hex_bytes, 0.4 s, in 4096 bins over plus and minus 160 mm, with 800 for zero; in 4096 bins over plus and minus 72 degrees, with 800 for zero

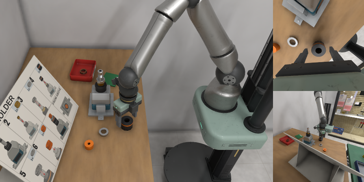R 15 822 710, 1 100 0, 74 0 67, 76. Camera 868, 5 68 73, 100 -7 0

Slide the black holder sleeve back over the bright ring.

7FC8038B2800800800501
